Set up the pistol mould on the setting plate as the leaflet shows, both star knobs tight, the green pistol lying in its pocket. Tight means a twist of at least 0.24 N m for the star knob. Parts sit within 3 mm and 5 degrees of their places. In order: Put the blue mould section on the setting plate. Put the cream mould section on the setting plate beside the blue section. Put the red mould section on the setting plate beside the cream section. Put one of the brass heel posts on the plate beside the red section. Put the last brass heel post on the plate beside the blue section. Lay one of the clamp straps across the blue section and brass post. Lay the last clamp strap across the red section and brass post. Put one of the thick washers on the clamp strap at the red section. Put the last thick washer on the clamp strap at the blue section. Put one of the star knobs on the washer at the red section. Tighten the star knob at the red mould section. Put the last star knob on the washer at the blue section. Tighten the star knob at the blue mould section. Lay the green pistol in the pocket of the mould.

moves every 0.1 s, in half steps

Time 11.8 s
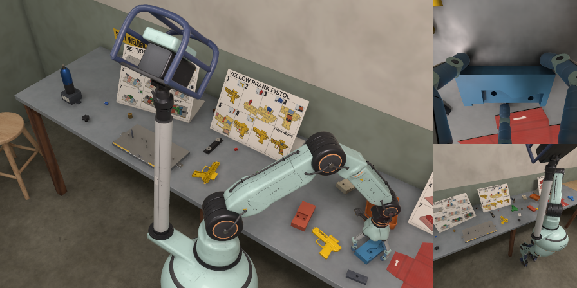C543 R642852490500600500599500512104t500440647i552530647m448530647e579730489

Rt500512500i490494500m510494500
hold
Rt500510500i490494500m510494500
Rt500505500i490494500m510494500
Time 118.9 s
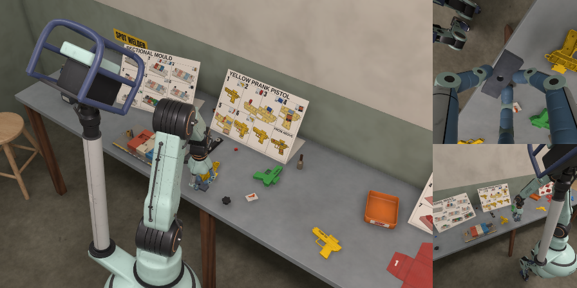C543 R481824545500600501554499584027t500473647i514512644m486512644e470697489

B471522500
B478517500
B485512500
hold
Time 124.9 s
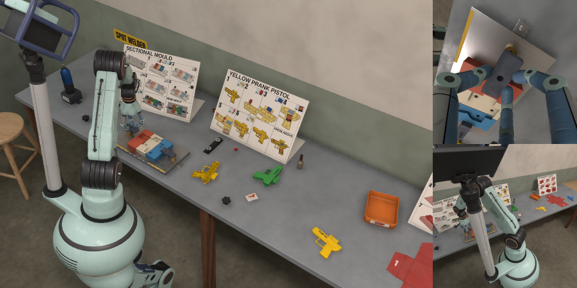C543 R402837644497600496560505580027t500473647i514512644m486512644e406714584

R500506500
R500510500
R500512500
R500510500
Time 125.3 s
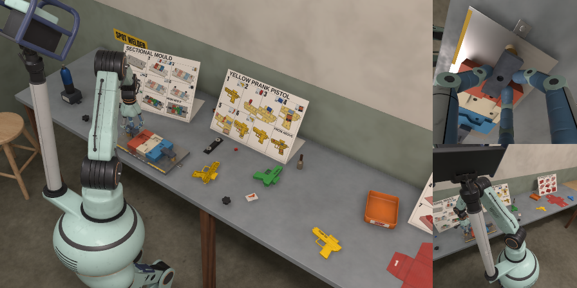C543 R402839644497600496560505580027t500473647i514512644m486512644e406715585

R500508500
R501510499
R501510499
R500510500
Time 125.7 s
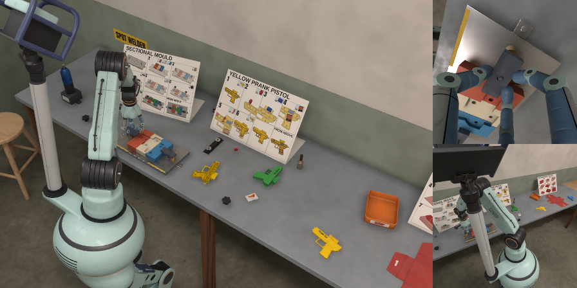C543 R402841644497600496560505580026t500473647i514512644m486512644e406716586

R500512500
R500510500
R500510500
hold
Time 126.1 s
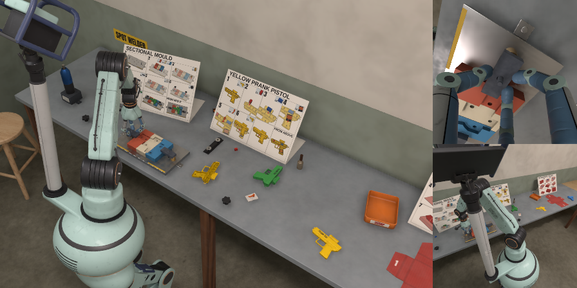C543 R402844644497600496560505580026t500473647i514512644m487512644e406718588

R501502499
hold
R500502500
R500500500
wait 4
R500500500
Ri496493497m503492497
hold
hold
Rt500508497i498496498m502495498
Rt500501500i500499500m500499500
Rt500498500i502501500m499501500
Rt500496500i503502500m497502500
Rt500493500i509504501m490504501
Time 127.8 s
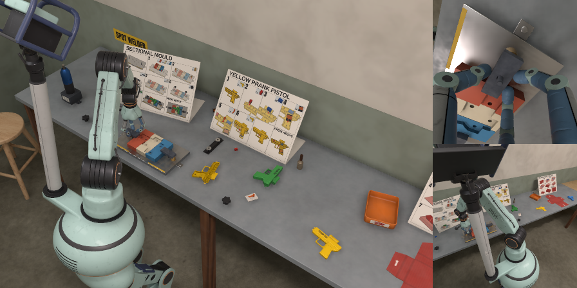C543 R402843644497600496560505580032t500470647i516514644m485514644e406718587

Rt500490499i516506502m482506502
Rt500494499i514504502m486504502
Rm491502501
Rt500501500m492502502
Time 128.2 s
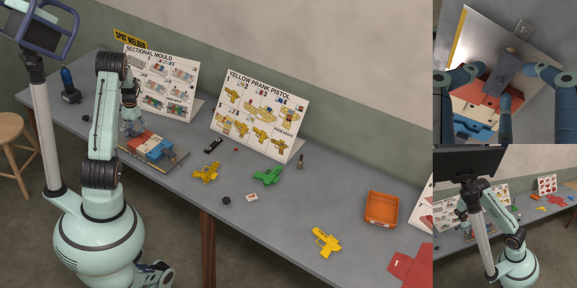C543 R402843644497600496560505580055t500462646i531518646m472517645e406718587

Rm492502502
Rm492502502
Rm492503502
Ri501500500m492503502
hold
Rm493503502
R501494499m493503502
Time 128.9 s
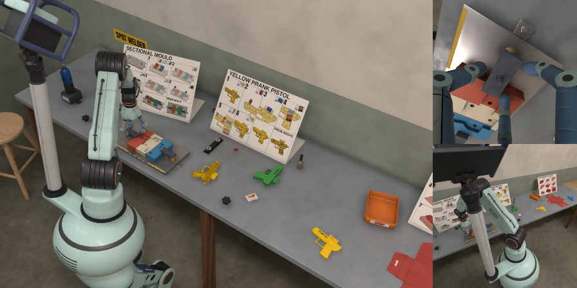C543 R402843644497600496560505580058t500463647i532518646m468518646e406717587

R501472499
R511446500500504500500m499501500
R535428497500516500500m504499499
R565434495499530499500t500509500i493496501m510495499
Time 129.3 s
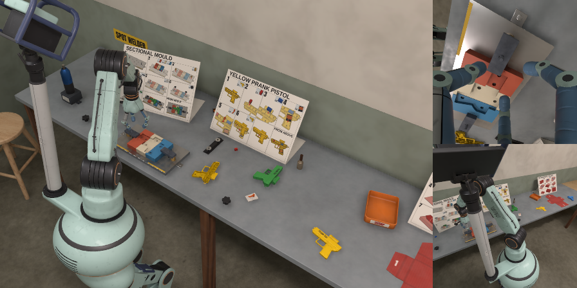C543 R408830644497600496567505574059t500464647i532518646m465520647e408712581

R595462496500542497500t500511500i491495500m512494499
R612490495500550497500t500505500i495497500m511494500
R619502493498554496500t500504500i496497500m505497500
R619506493498554496500t500502500i498499500
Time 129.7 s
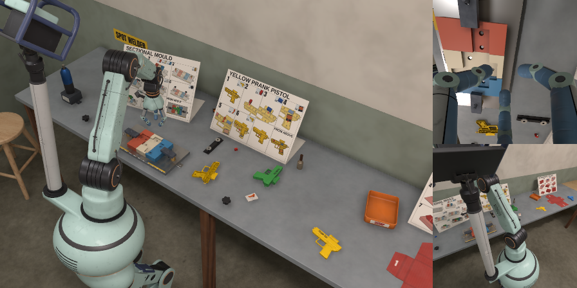C543 R433828642497600497590504543039t500473647i524514647m476514647e417711578

R619508493500554497500t500506499i494496498m505497498
R619508493501554496500t500501500i499499500m502499500
R619508493501554496500t500499500
R620508492500554497500
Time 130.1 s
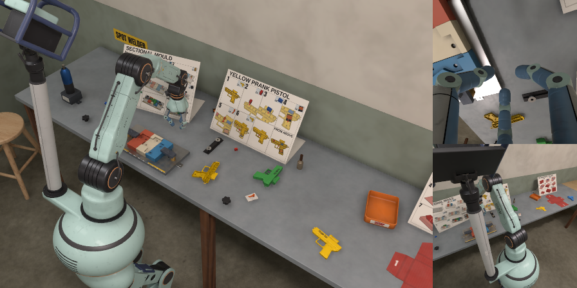C543 R459829641498600498600502503035t500475646i522512646m478513647e428715578

R617506492500552497500
R619506493501554496500
R619508493501554496500
R616512494500552497500
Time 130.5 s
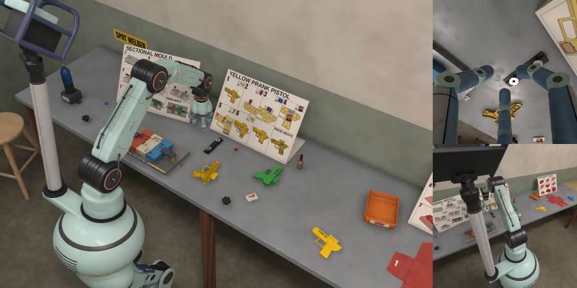C543 R485831639498600499593501462036t500474646i523512646m478513647e440723579

R610518494500550497500
R595528496500542497500
R552538497500522497500
R517538499500508497500
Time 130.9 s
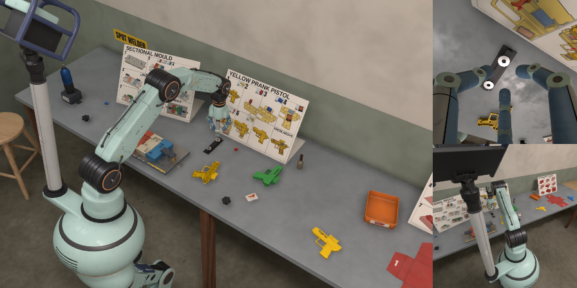C543 R502838638499600499580500440036t500474646i523512646m478513647e450734581

R501520501
R499506501501500499500
hold
hold
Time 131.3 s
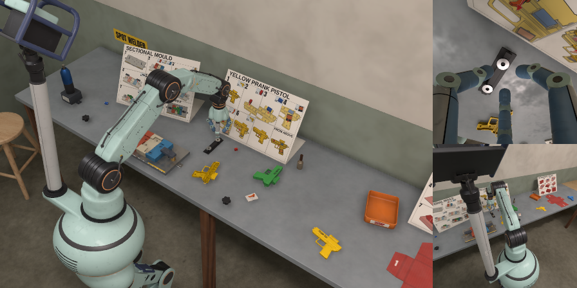C543 R502839638500600500580500440036t500474646i523512646m478513647e451735582

R499516499
R499534499501498499500
R499542499
R499542499
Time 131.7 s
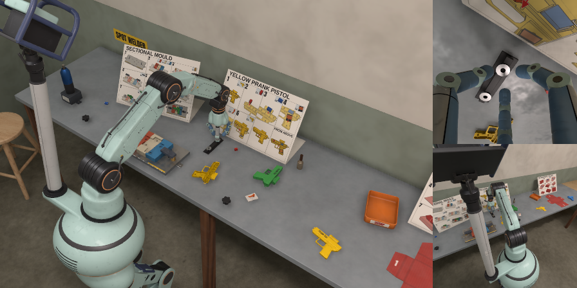C543 R502847638500600500580500441036t500474646i523512646m478513647e452738583

R499536501
R499528501
R499516499
hold
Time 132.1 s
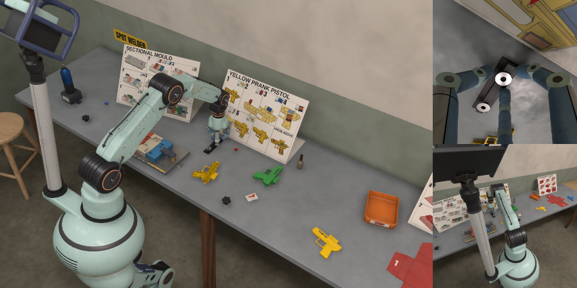C543 R501852638500600500580500441036t500474646i523512646m478513647e453741584

hold
hold
R501500501t500505500i496498500m505497500
hold
Rt500505500i496498500m505497500
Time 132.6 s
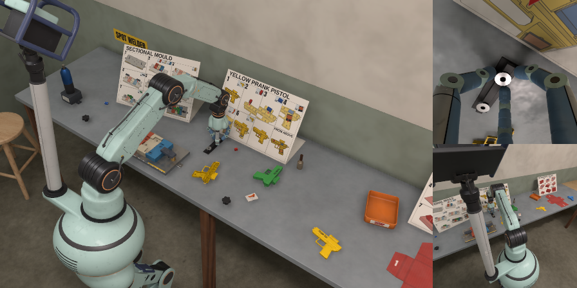C543 R502852638500600500580500441028t500478646i520511647m482510647e453741584

Rt500505500i496498500m505497500
Rt500505500i496498500m505497500
Rt500505500i496498500m506497499
Rt500505500i495497500m506496499
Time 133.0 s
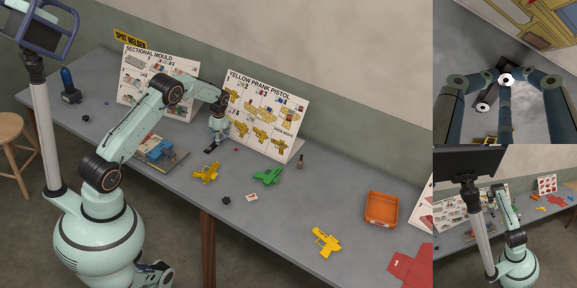C543 R502851638500600500580500441020t500483647i517510647m485509648e453741584

Rt500501499i498499499m503498498
Rt500503498i494496497m507495496
Rt500506497i491495495m511493494
Rm510494495
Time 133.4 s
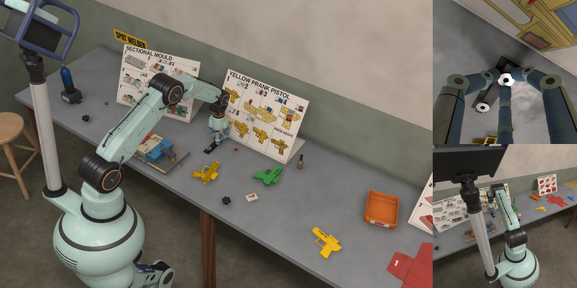C543 R502852638500600500580500441018t500484646i516509647m486509647e453741584

hold
Rm509494495
hold
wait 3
R500498500
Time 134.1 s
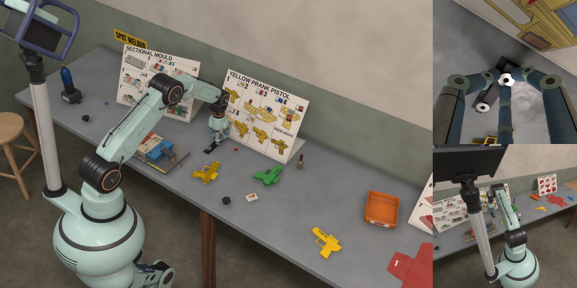C543 R502851638500600500580500441017t500484646i516509647m486509647e453741584

R500494500
R499488501
R500478500
R500458500
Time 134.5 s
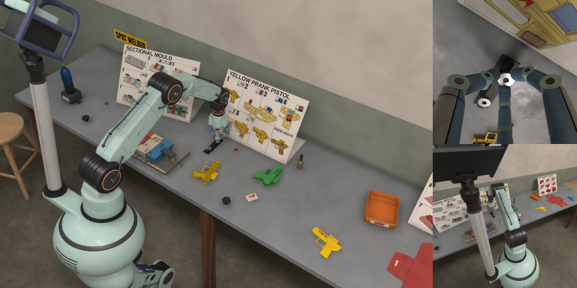C543 R502848638500600500580500441017t500484646i516509647m486508647e452739583

R497438500
R486414500500496500500
R466404501500490500500
R428428504499480501500t500506497m509496496
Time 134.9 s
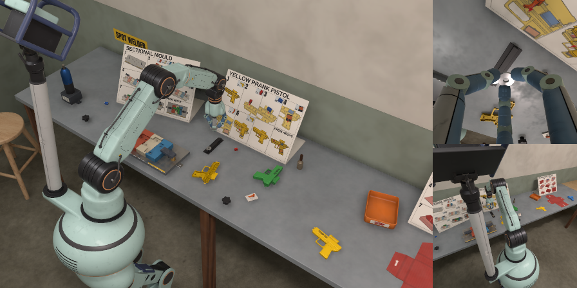C543 R496829638501600501584500445017t500484646i516509647m486508647e447729579

R395460506499468501500
R381486507499464501500
R376498507499464501500
R376504507499464501500
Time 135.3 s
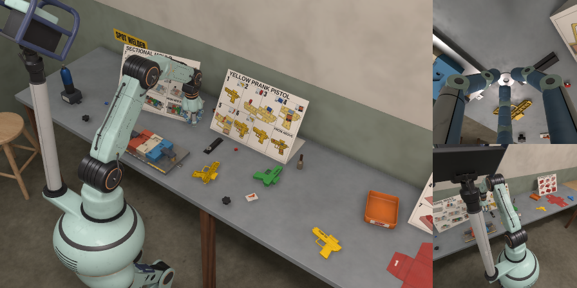C543 R469827640500600500595500470017t500484646i516509647m486508647e434717577

R376504507500462500500
R377504505501464501500
R376504507500464503500
R376504507499464501500i491494495m509496496
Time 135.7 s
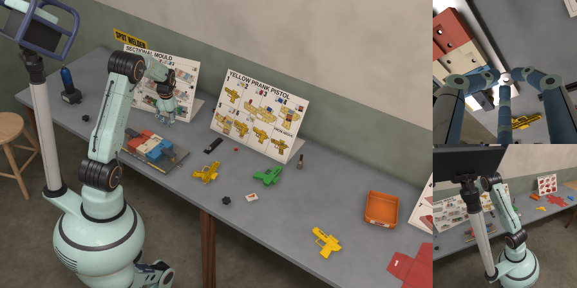C543 R442828641501600500600499498017t500484646i516509647m486508647e422711576

R376504507499462501500
R379504507500462503500
R379506507500464503500
R380510505499466501500
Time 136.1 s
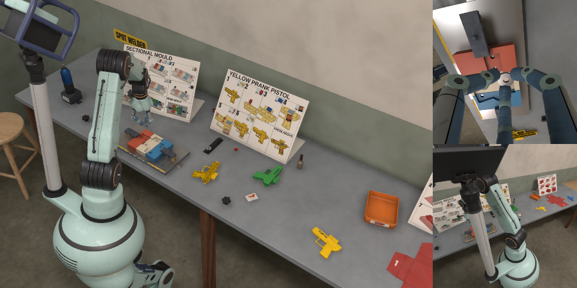C543 R414829642500600500597500526017t500484646i516508646m486508647e411709577

R391516505499468501500
R425528504500478503500
R468536502501490501500i491496496
R492524500
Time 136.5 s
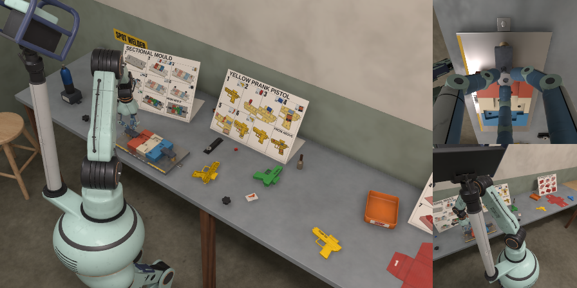C543 R401835643501600500592500539017t500484646i516508646m486508647e405711581

R499508501
hold
hold
R500512497
R498520493
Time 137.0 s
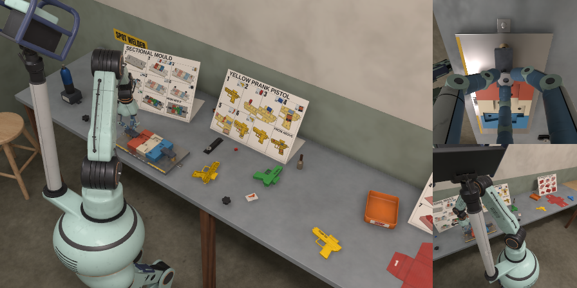C543 R401836643500600500592500539017t500484646i515508646m486508647e405712582

R498514496
hold
R500500500
hold
R500500500500500497500
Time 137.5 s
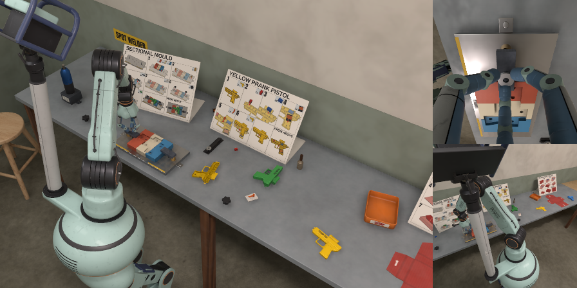C543 R400838643500600500592500539017t500484646i515508646m486508647e405713582

hold
R499504501500500497500
R499508501
R500510500
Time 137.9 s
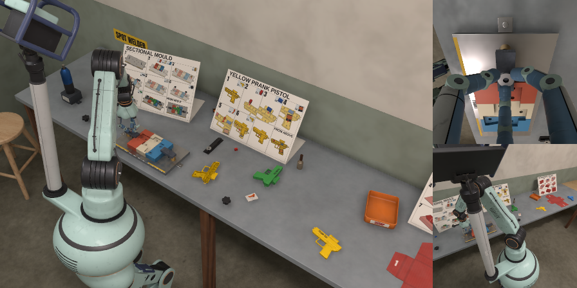C543 R400839643502600500592498539017t500484646i515508646m486508647e404713583

R500510500
R500508500
Ri491496496m508495496
hold
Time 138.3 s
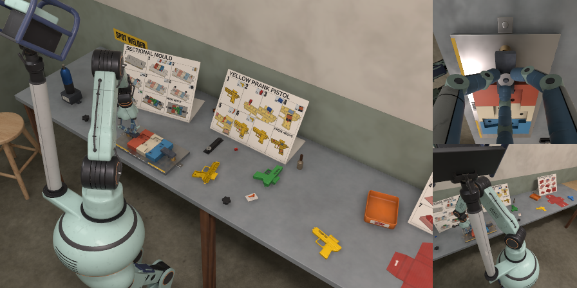C543 R400840643502600500592498539017t500484646i515509646m486508647e404714584

hold
Rt500504498i494497497m506497498
Rt500501499i498499499m502499499
Rt500499500i501500500m499501500
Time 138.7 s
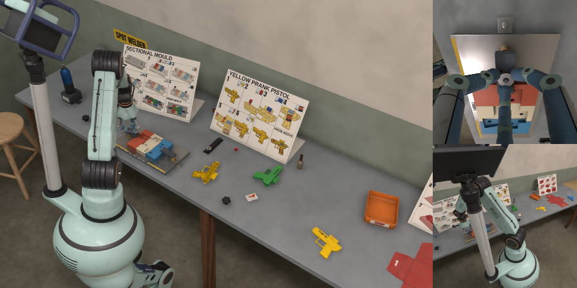C543 R400840643502600500592498539018t500484646i516509646m486508647e404714584

Rt500497500i503501500m497502500
Rt500495500i505503500m494504500
Rt500493500i506504500m492505500
Rt500495500i506504500m492504500
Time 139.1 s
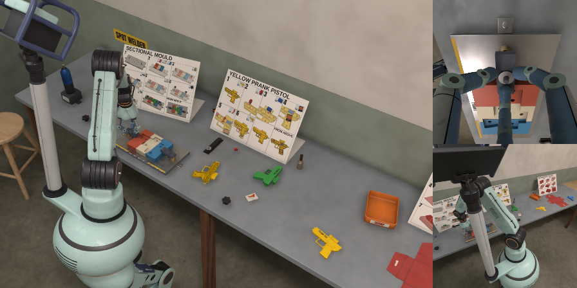C543 R400840643502600500592498539028t500478646i519511646m482511646e404714584

R500502500m494503500
Ri500500501
Rm497502501
Ri498499500
hold
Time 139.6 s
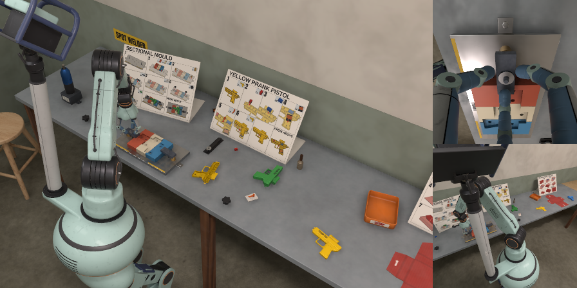C543 R400840643502600500592498539034t500476646i522512647m477513646e404714584

Rm499501502
R500494500
R500470500
R508446500500502500500m501499500
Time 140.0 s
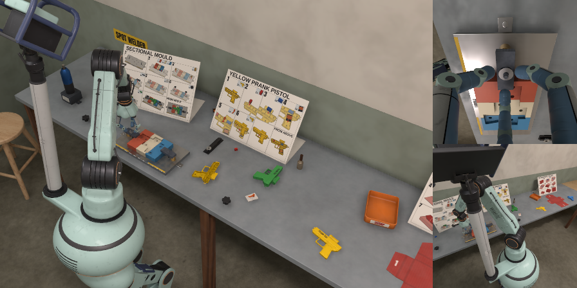C543 R400836643502600500592498539035t500476646i521512646m476514648e404713582

R541438492500514500500m502498499
R579446483500526500500t500498500i501501500m501499499
R607468480499534501500
R618492476499538501500
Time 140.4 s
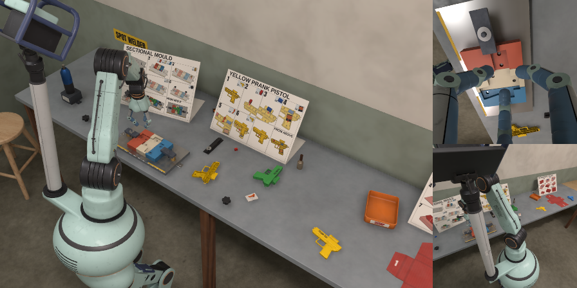C543 R419827639501600500598499519036t500474646i522513646m477513647e410707574

R620506478500540500500
R621508476501540499500
R621508476500540500500
R621506476500540500500
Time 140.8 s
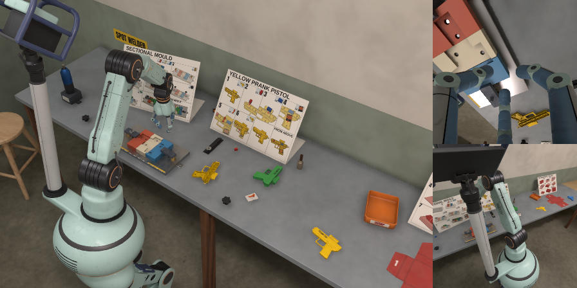C543 R446828634500600500599500488036t500474646i522513646m477513647e421708573

R619508475499540499500
R619508475500540497500
R620508478501540499500
R620508478500538500500
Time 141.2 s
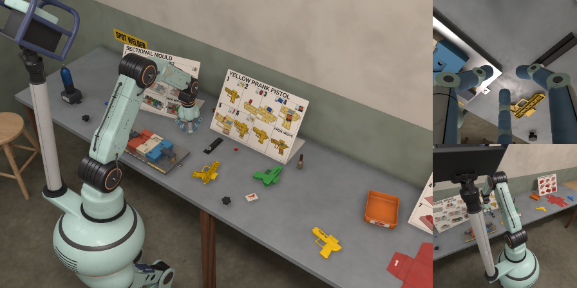C543 R473830628500600500591500458036t500474646i522513646m477513647e432712572

R618516476499538499500
R601526480499534499500
R562536487501522499500
R524542495
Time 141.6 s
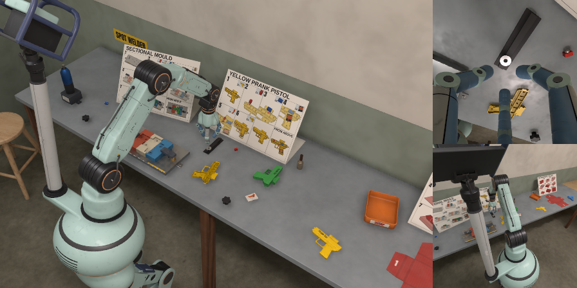C543 R491836624499600500580501440036t500474646i522513646m477513647e444720573

R504526498
R500508500499500499500
hold
R499500501
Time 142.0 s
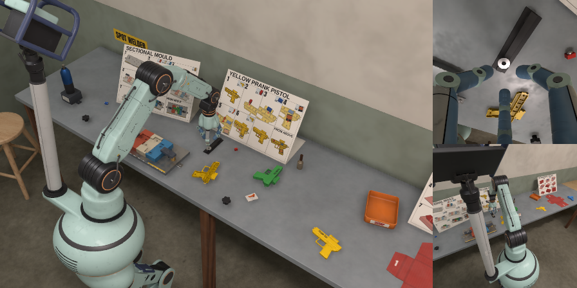C543 R491838624500600500580500440036t500474646i522513646m477513647e445722574

hold
hold
R500512500
R501530499
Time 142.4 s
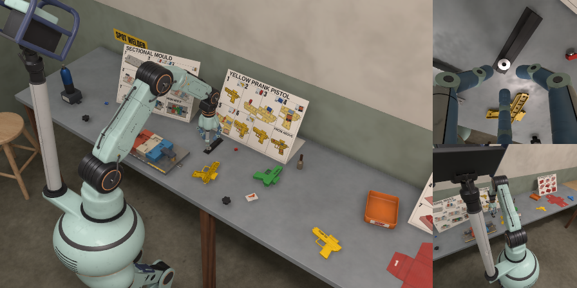C543 R491840624500600500580500440036t500474646i522513646m477513647e445722575

R500542497501500499500
R500544497
R499542499
R500536500
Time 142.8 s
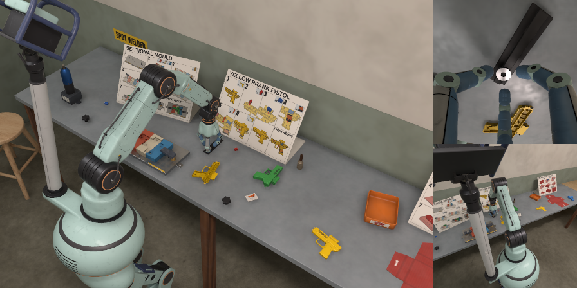C543 R491850624500600500580500440036t500474646i522513646m477513647e447727577

R500524500
hold
hold
Rm501500500
Rt500504500i496498500m505498500
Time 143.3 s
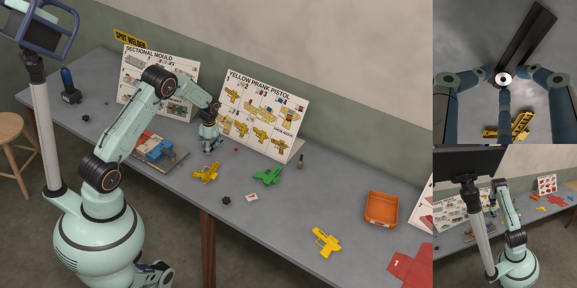C543 R491852624500600500580500440036t500474646i522513646m477513647e448729578

hold
Rt500504500i496498500m505497500
Rt500504500i496497500m505497500
Rt500504500i496497500m505497500
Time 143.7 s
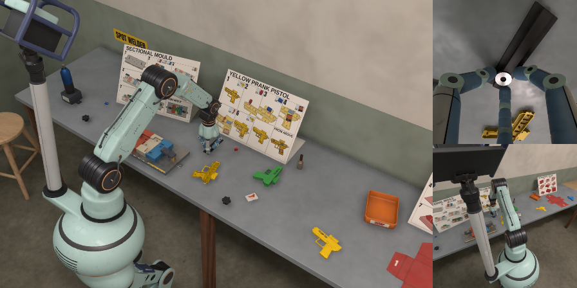C543 R491852624500600500580500440026t500479646i518511647m483510647e448729578

Rt500504500i496497500m505497499
Rt500504500i496497500m505496499
Rt500504500i495497499m505496499
Rt500501499i496498498m504497498
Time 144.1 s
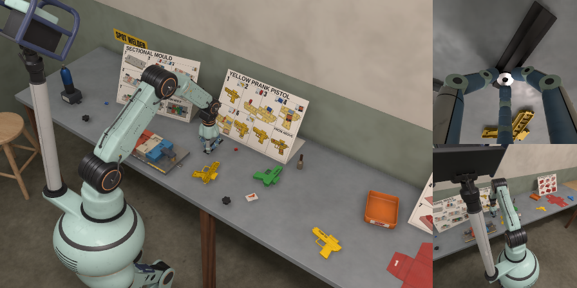C543 R491851624501600500580500440019t500482647i516509648m485509648e448729578

Rt500504497i492495495m508495495
Rt500505497i491494495m510494494
Ri492495496m509494495
hold
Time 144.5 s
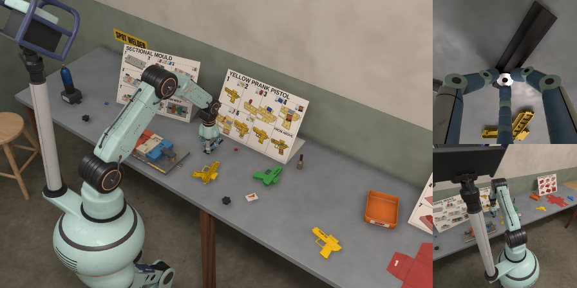C543 R491852624501600500580500440018t500483646i515509646m486509647e448729578

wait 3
R500498500
R500494500
R499488501
R500478500
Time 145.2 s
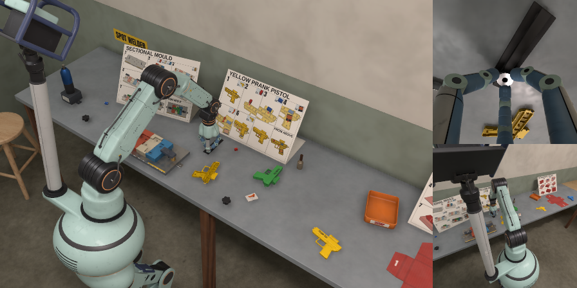C543 R491850624500600500580500440018t500483646i515509646m486509647e448728578

R500458500
R497438500
R484414496500498500500
R464404488499494501500
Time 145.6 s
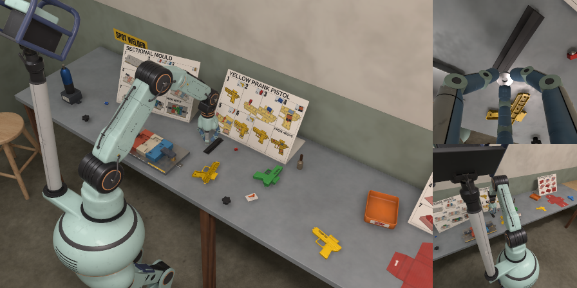C543 R490837624501600501581500441018t500482646i515508646m486508646e443720573

R429430477499488501500
R396468468499482501500
R380492464499480501500
R380506461499480501500
